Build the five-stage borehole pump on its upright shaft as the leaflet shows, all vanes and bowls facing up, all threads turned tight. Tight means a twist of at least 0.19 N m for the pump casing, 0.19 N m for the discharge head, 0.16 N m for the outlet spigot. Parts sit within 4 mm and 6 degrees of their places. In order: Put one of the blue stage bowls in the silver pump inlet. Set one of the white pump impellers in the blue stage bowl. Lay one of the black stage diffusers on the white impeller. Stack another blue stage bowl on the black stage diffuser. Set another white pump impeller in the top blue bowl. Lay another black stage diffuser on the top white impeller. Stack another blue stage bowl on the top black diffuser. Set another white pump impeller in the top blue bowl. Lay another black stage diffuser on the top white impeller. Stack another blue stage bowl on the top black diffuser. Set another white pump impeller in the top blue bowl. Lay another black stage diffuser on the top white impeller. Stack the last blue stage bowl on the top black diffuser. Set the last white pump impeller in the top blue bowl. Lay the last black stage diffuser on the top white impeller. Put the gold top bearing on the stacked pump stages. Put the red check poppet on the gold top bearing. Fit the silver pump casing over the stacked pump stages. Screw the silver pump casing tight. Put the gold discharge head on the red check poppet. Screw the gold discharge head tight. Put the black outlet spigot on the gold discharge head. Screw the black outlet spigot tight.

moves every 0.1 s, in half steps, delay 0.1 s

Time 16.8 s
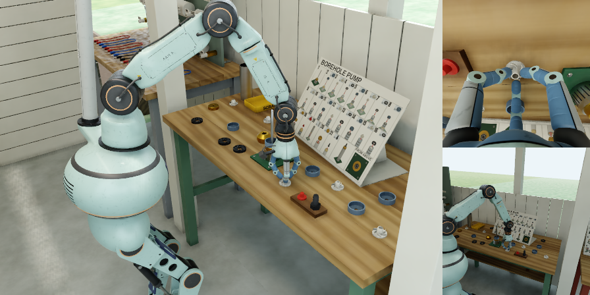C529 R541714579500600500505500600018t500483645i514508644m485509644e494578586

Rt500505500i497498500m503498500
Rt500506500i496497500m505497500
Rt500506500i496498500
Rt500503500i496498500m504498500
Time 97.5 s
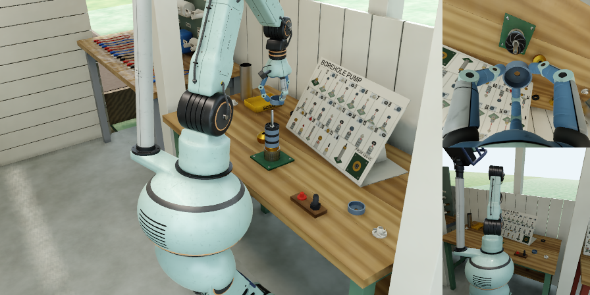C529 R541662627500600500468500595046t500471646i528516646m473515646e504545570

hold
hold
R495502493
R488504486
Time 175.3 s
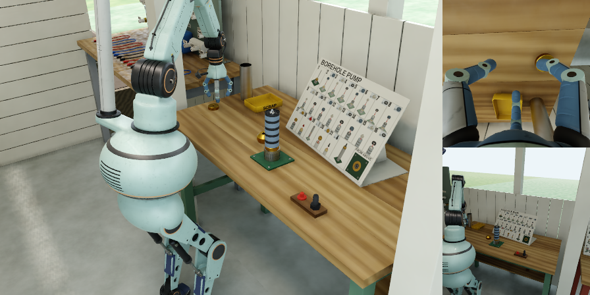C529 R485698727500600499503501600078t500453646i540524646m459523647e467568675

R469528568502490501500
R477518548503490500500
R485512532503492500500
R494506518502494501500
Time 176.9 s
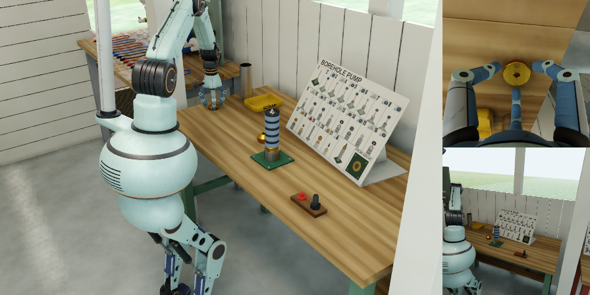C529 R480716743500600500493500600061t500463646i534519646m466520647e466587689

R500504500t500505500i496498500m504497500
Rt500504500i496498500m505498500
Rt500504500i496498500m505498500
Rt500499500i496498500m505498500
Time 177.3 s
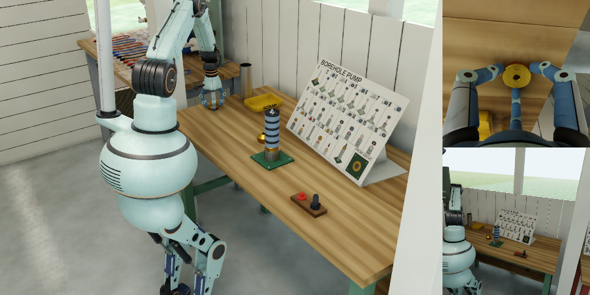C529 R480717743500600500493500600051t500468646i529517646m470517647e466587689

Rt500501500i500499500m501500500
Rt500506498i494496498m507496498
Rt500512496i487492495m514492494
Rt500515495i481490493m519489492
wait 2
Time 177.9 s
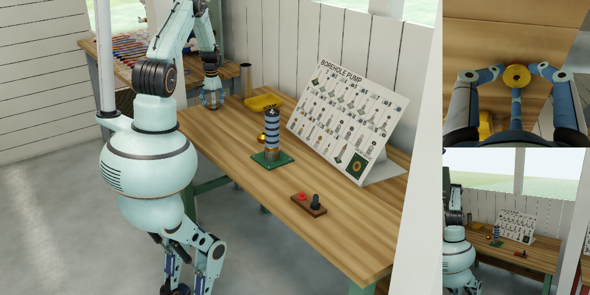C529 R480717743500600500493500600045t500470646i527516646m473515646e466587689

R500498500i483490493
R500496500
R500492500
R501484498
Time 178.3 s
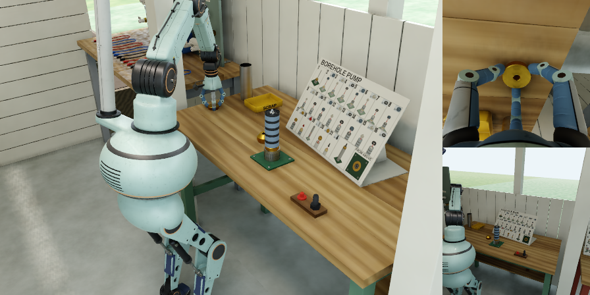C529 R480717743500600500493500600045t500470646i527516646m473515646e466587689

R501476496
R507462485
R515452468
R526454441
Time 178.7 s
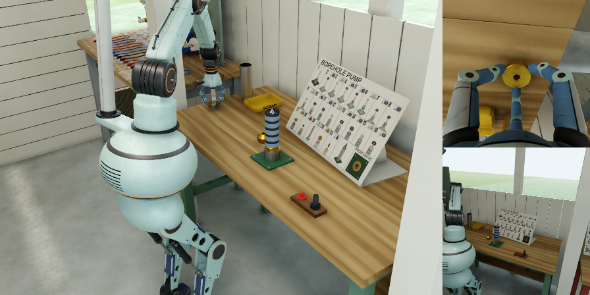C529 R481712741500600500493500600045t500470646i527516646m473515646e466583687

R536458419
R541458410
R542458408
R541460407
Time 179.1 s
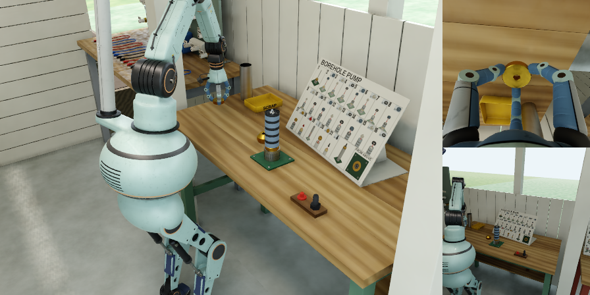C529 R488702726500600501493499600045t500470646i527516646m473515646e469571676

R541460407498500499500
R542458408
R541458410
R542460408m518491493
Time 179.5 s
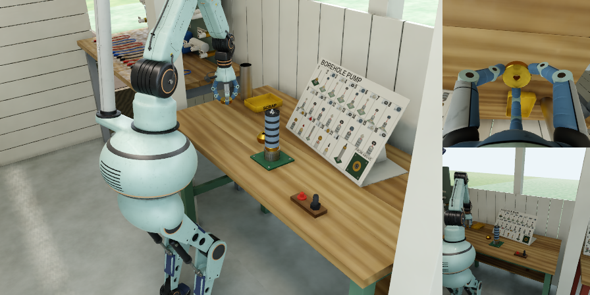C529 R497694706500600501493499600045t500470646i527516646m473515646e471560662

R542460405
R542458405
R542458408
R542458408
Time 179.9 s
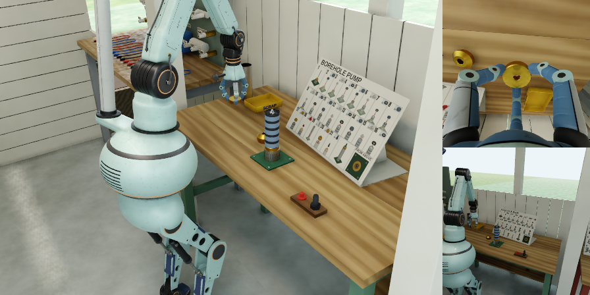C529 R505685686500600501493499600045t500471646i527516646m474516646e471551648

R543458407
R542460408
R543458407
R541460407
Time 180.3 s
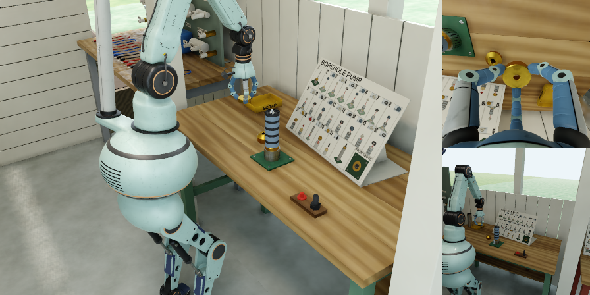C529 R515675663500600501493499600045t500471646i527516646m474516646e468544633

R541460407
R542464408
R543466407
R546470404
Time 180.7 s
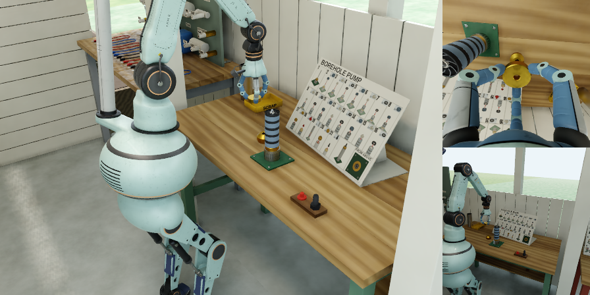C529 R524667643500600501493499600045t500471646i527516646m474516646e465542626

R543478407i482491493
R538486420
R532492434
R522498456
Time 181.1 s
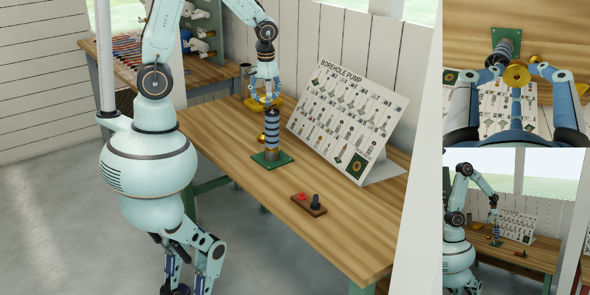C529 R531663626500600501493499600045t500471646i527516646m474516646e467542622

R514500473
hold
hold
R500498500
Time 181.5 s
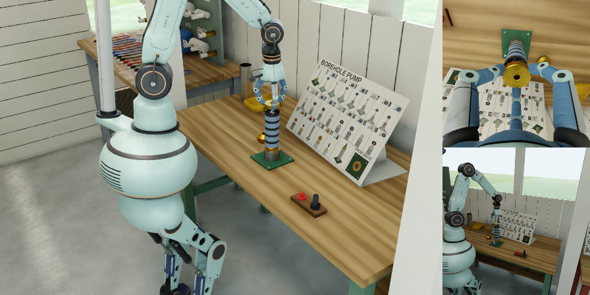C529 R535663619500600500493500600045t500471646i527516646m474516646e469543621

hold
hold
hold
R500506500
R501512498
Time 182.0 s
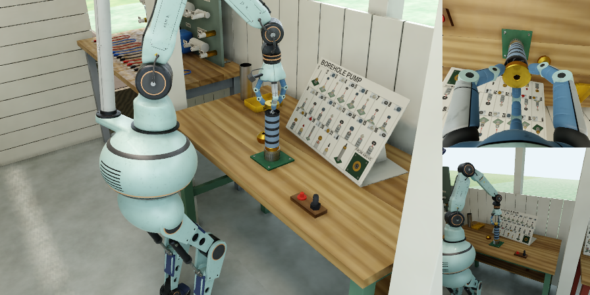C529 R535663619500600500493500600045t500471646i527516646m474516646e469543621

R503514500
R503514500
R500514500
R497512500
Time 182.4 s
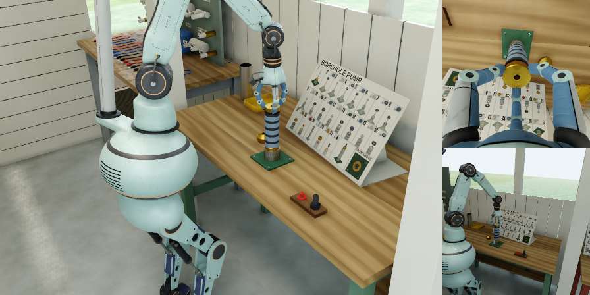C529 R535666619500600500493500600045t500471646i527516646m474516646e472544621

R500508500
R500504500
hold
R502500501
hold
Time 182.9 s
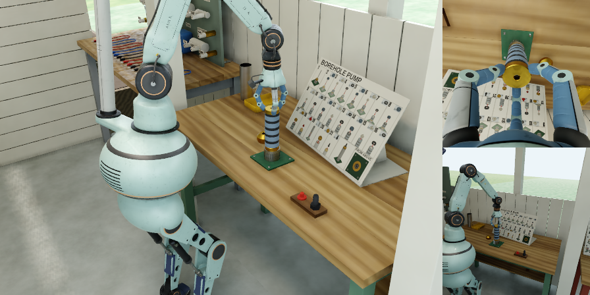C529 R535668619500600500493500600045t500471646i527516646m474516646e473544621

hold
Rt500507498i491496497m509496497
R500494500t500501500i499500500m501500500
R501484498t500498500i502501500m498501500
R502474491t500496500i503502500m497502500
R506468474500504500500t500492500i506503500m494503500
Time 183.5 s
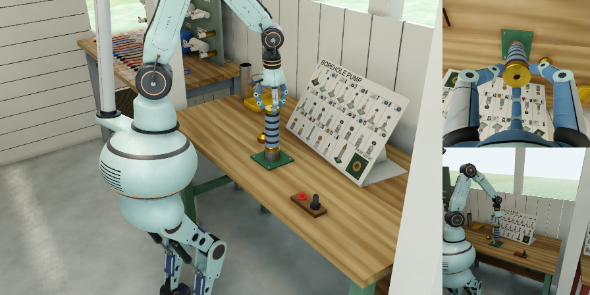C529 R535667619500600500493500600048t500469647i528517647m472517647e472544621

R510470452500508500500i505503500
R518492430500510500500
R523518413500512500500
R521538412500514500500
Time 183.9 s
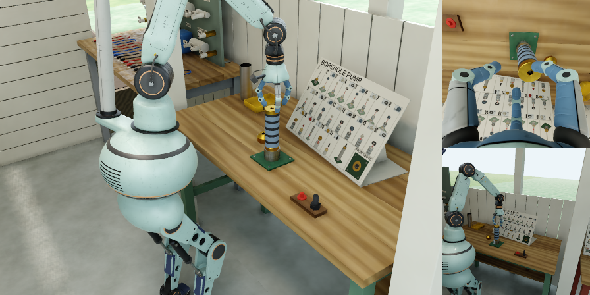C529 R537661609500600500498500600061t500462647i533520646m467519647e471543618

R521548412500514500500
R520554417497514500500
R520558417497514500500
R519558421498514499500
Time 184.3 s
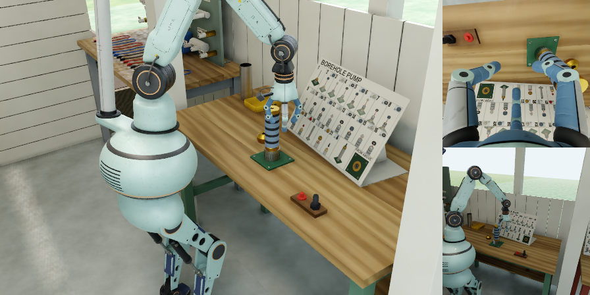C529 R542671591500600501508499600062t500461647i534520646m467520647e483548611

R519560421498514499500
R519560421498514499500
R519560421498514499500
R519558421498512499500
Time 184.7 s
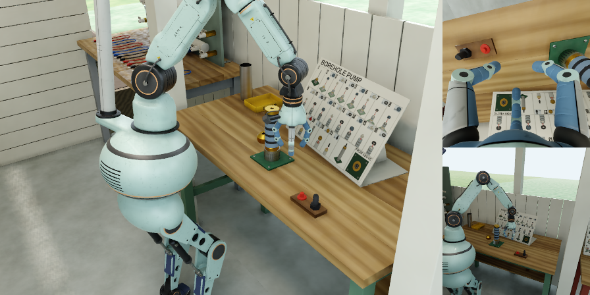C529 R546684573500600501519499598062t500461647i534520646m467520647e494557600

R518558422498514499500
R515550436498514499500
R513538449498512499500
R509526466498512499500
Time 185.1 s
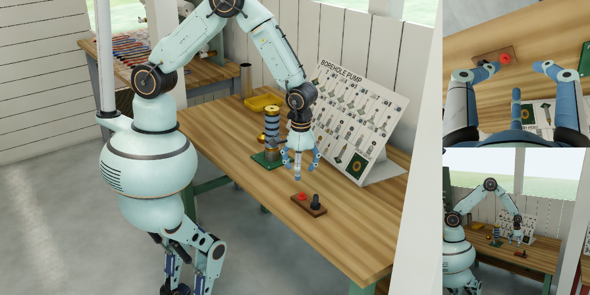C529 R550696557500600501528499596062t500461647i534520646m467520647e503567589

R506514479498510499500
R502506491
R500502497
hold
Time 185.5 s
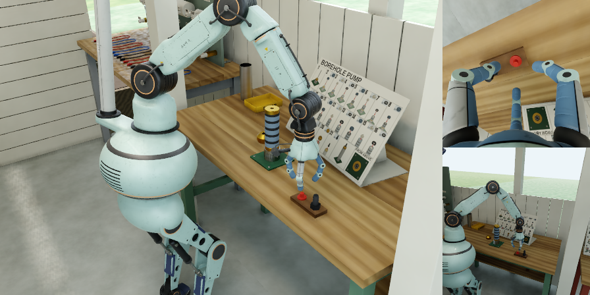C529 R551700552500600500535500594062t500461647i534520646m467520647e505571585

hold
R500514500t500512500i490494500m510494500
R500528500
R500540500t500512500i490494500m510494500
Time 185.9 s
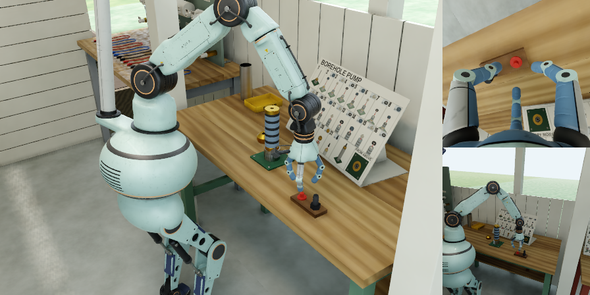C529 R551702552500600500534500594051t500467647i530517647m471517647e506572585

R502542501t500511500i490494500m511494500
R500536500t500505500i492495500m504497500
R500528500500500500500t500505500i496497500m505497500
R500518500t500501499m502499499
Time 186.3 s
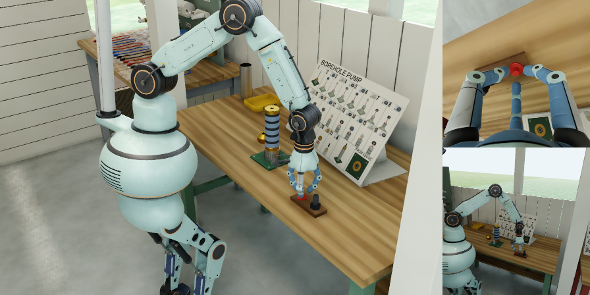C529 R551710552500600500535500594028t500479647i519511647m481511647e509577583

R500510500t500505498i495497497m507496497
Rt500501500i499500500m501499500
Rt500504499i494497498m506496498
Rt500508497i489494495m510494495
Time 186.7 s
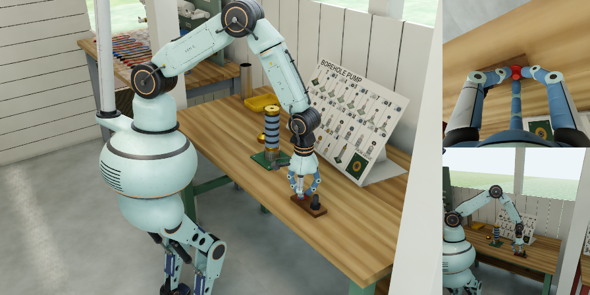C529 R551712552500600500534500594020t500482646i516509646m484509646e510579583

Rt500499501i501501501m499501501
Rt500501502i500500503m500500503
Rt500498501i502501502m498501502
Rt500505498i494497497m506497497
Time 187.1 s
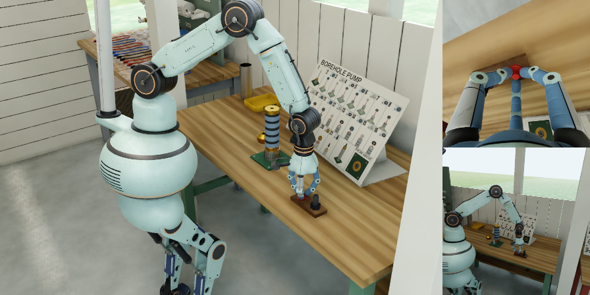C529 R551712552500600500535500594015t500484646i514508646m487508646e510579583

Rt500509496i489493494m511494494
Rt500503501i498498501m502499501
Rt500499501i501500501m499500501
Rt500502499i496498498m504498498
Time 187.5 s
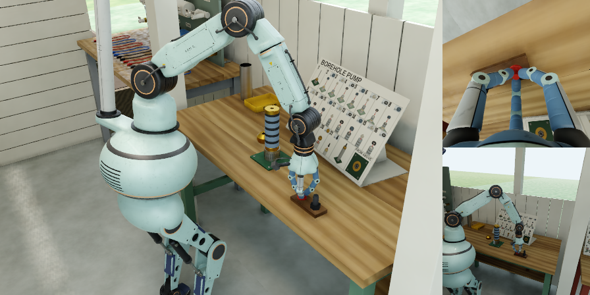C529 R551712552500600500535500594010t500487646i511507646m489506646e510579583

Rt500506496i491495494m509495494
Rm508495495
R500494500t500507497m509495496
R500486500i492495496
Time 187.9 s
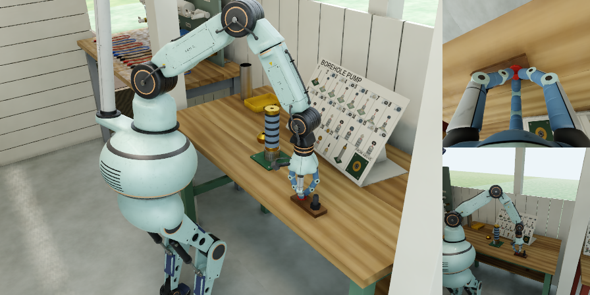C529 R551712552500600500535500594008t500487645i510506645m490506645e510579583

R499474502
R499460504
R495442519
R490432538
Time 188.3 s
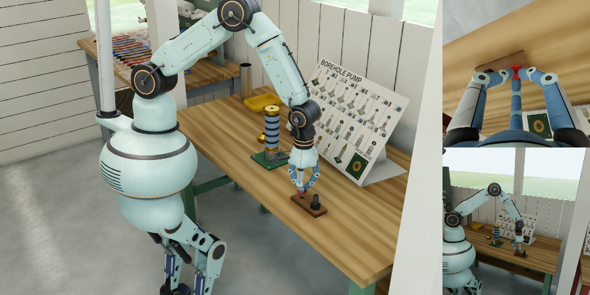C529 R550703553500600500534500594008t500487646i510506645m490506645e506572586

R486428556
R485428567
R483428573
R480428576
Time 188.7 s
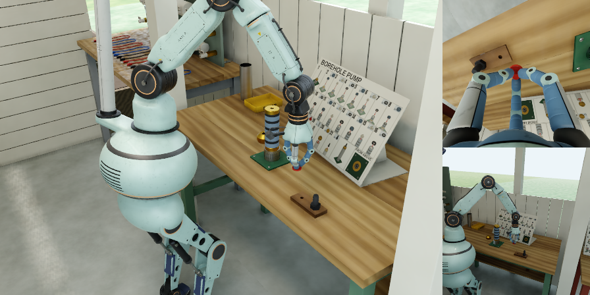C529 R548689565501600500535500594008t500487646i510506645m490506645e500563594

R480428576
R482428578
R482432578
R482434580
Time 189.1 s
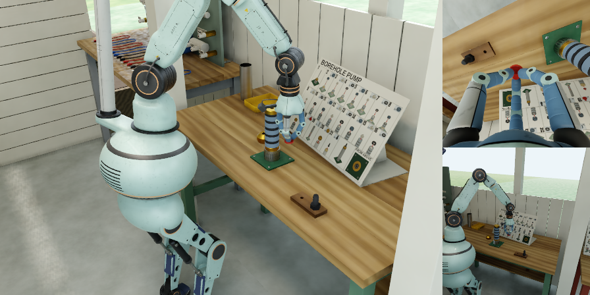C529 R544674582501600499535500594008t500487646i510506645m490506645e488551606

R480442583
R478450589
R477460597
R477470597
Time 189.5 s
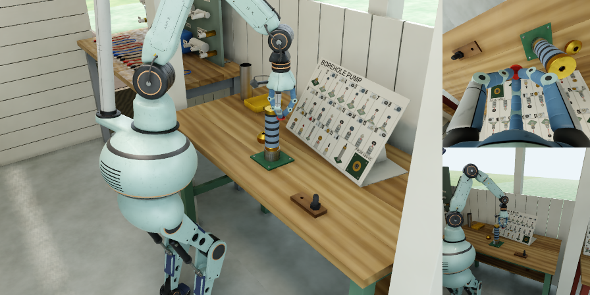C529 R539661603501600499535500594008t500487646i510506645m490506645e472543617

R480482583
R485490567
R491496547
R495500529
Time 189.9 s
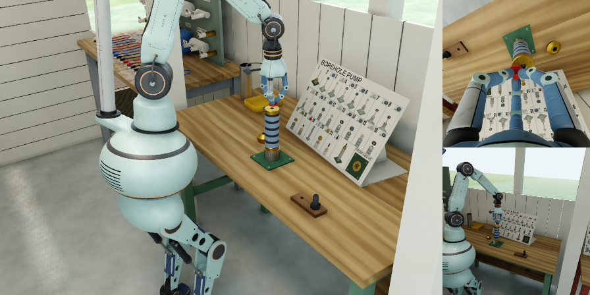C529 R535658617501600499535501594008t500487646i510506645m490506645e467542620

hold
R500500503502500501500
hold
R500500500
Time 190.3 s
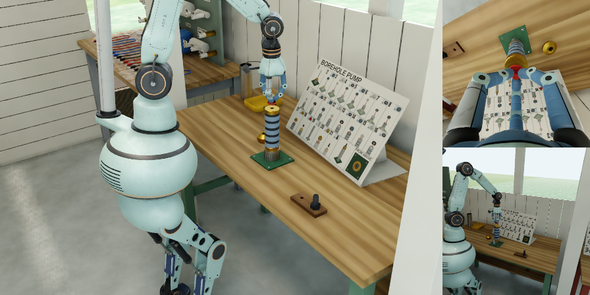C529 R535658619500600500535500594008t500487646i510506645m490506645e466542621

hold
R500506500
R502512501m508494495
R502514501
R502514501
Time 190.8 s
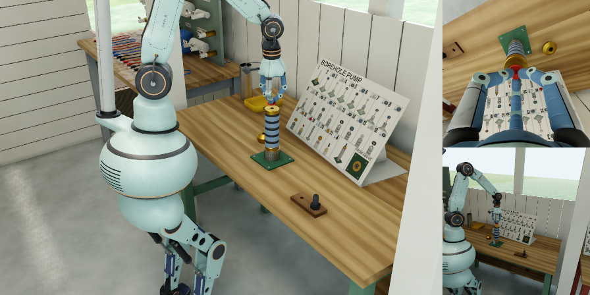C529 R535659619500600500535500594008t500487646i510506645m490505645e467542621

R500512500
R500510500
R500508500
R500506500
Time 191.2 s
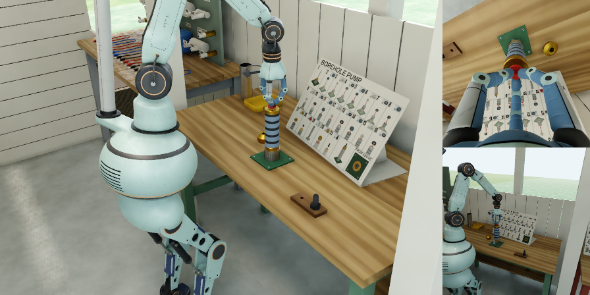C529 R535662620500600500535500594008t500487646i510506645m490505645e469543621

hold
hold
hold
R499498502t500504498i496497498m504497497
R499492502t500500501i499500500m501500500
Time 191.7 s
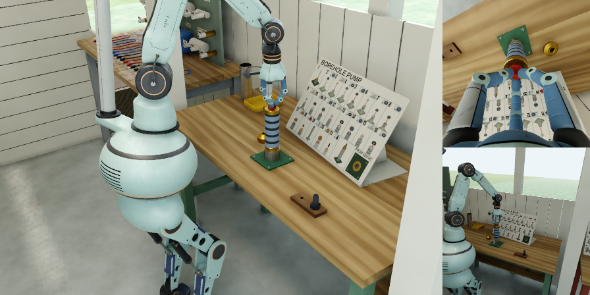C529 R535663620500600500535500594008t500487646i510506645m490505645e469543621

R499482504t500498500i502501500m498501500
R500474510t500496500i504502500m496502500
R495472532500496500500t500489499i510506500m489506500
R492474558500490500500t500477500i520512501m479512501
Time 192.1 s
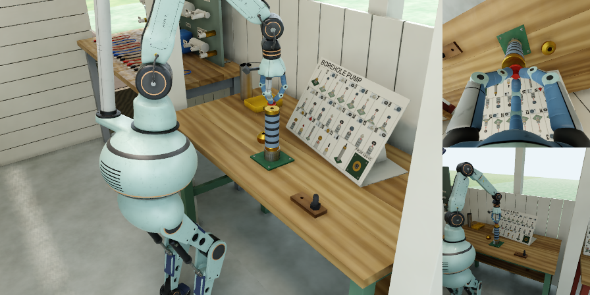C529 R535659621500600500534500594014t500483646i513507645m487507645e467542621

R490486584500486500500t500469500i528516501m472517501
R486500604500484500500t500472501i527515501m474516501
R485508608502482501500t500483500i518510500
R485510608502482501500
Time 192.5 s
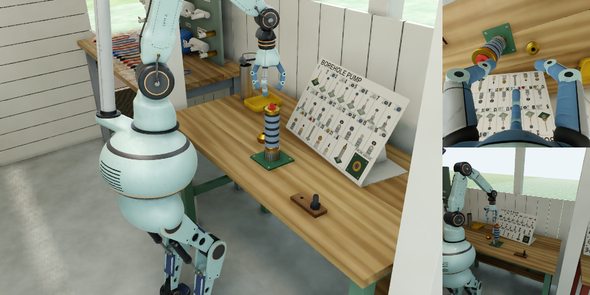C529 R532657641500600499524501597080t500450647i541524647m459524647e464541624

R485512608503482500500
R485512613503482500500t500499500
R485512608502484501500
R485512608502484501500
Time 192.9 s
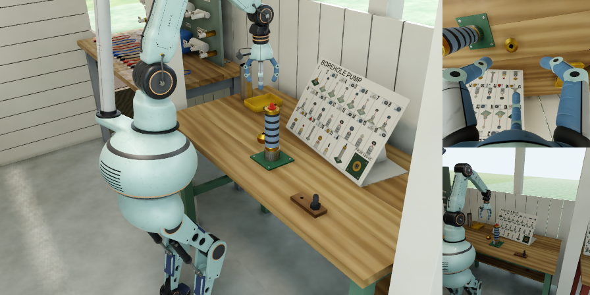C529 R529659664500600499511501599091t500446647i546527647m454527647e467544631

R487512610503482500500
R486512611503482500500
R485512608503482500500
R486512611502482501500
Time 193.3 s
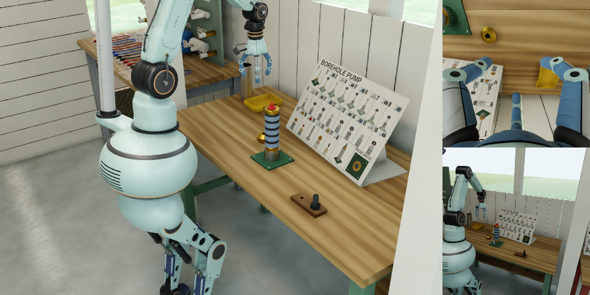C529 R526661688500600499498501600091t500446647i546527647m454527647e471548640

R485512608502484501500m499500500
R486512611503482500500
R486512611503482500500
R485512608503482500500
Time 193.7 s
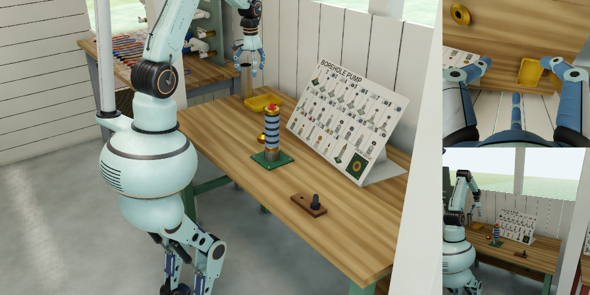C529 R523664712500600499485501599091t500446647i546527647m454527647e475555653

R485514608503482500500
R485512608502482501500
R485512608500484500500
R485512608501484498500
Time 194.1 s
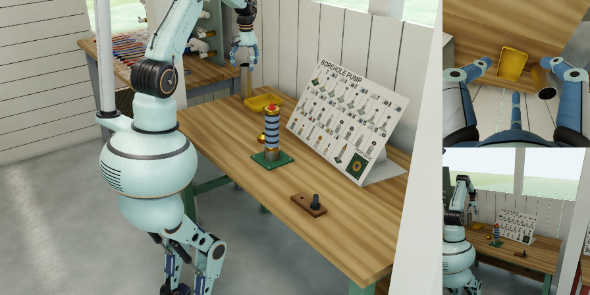C529 R520667738500600499470501596091t500446647i546527647m453527647e477570671

R485512608503482500500
R487512607503482500500
R488512593503482500500
R491510572503484500500
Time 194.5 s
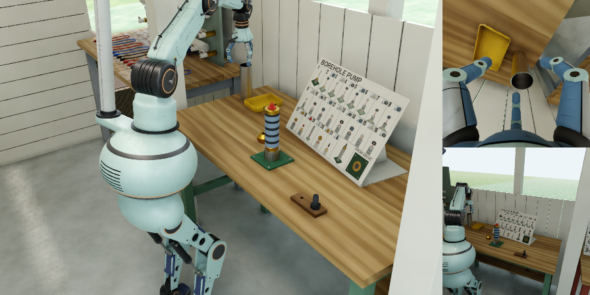C529 R517669758500600499459501591091t500446647i546527647m453527647e477584682

R496504547503486500500
R496504528500488500500
R497502513
hold
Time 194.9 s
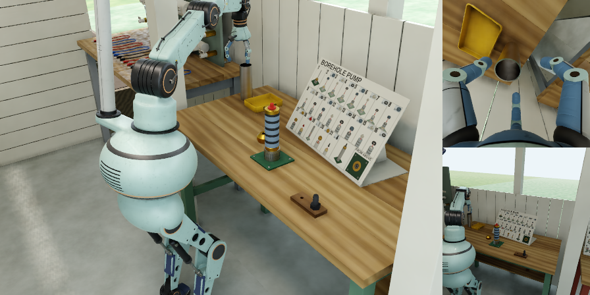C529 R516670768500600499451500587091t500446647i546527647m453527647e477601690

hold
hold
hold
R506500499500490500500
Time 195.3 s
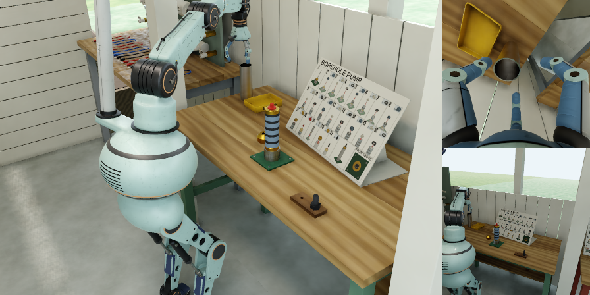C529 R516670768500600500451500587091t500446647i546527647m453527647e477601690

R508500499500478500500
R510500497500472500500
R514500496501468498500
R517500495501464498500
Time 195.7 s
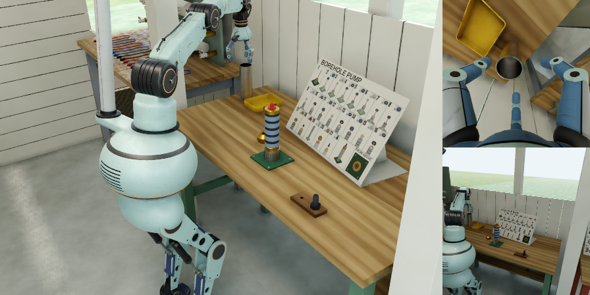C529 R518670767500600500437500578091t500446647i546527647m453527647e478602690

R515500497500466500500
R511502499500472500500
R506500499500478500500
R503498500500488500500
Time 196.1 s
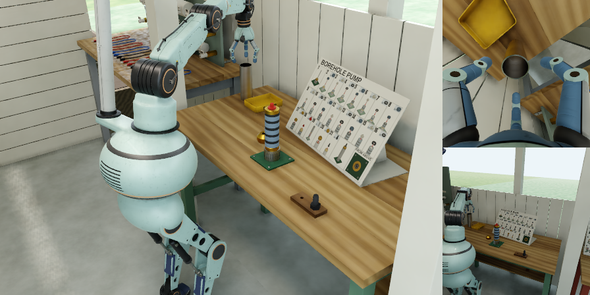C529 R521670767500600500420500560091t500446647i546527647m453527647e480603690

hold
hold
R500500500500500500500
R500504500t500505500i496498500m504498500
R501518498
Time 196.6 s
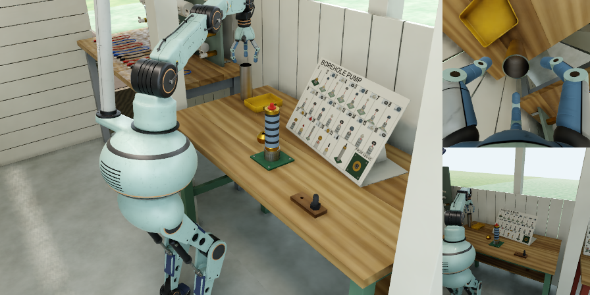C529 R521670767500600500419500558091t500446647i546527647m453527647e480603690

R503536500t500505500i496498500
R502550501t500505500i496498500m504498500
R502556501t500505500i496497500m504498500
R500550500t500505500i496497500m504498500
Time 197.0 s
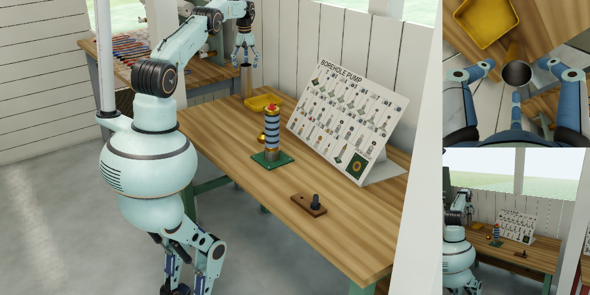C529 R521679767500600500419500558080t500453647i542524647m458524647e480605690

R500536500t500505500i496497500m504497500
R500524500t500505500i495498500m504497500
R500514500t500505500i495498500m505497500
Rt500505500i495498500m505497500
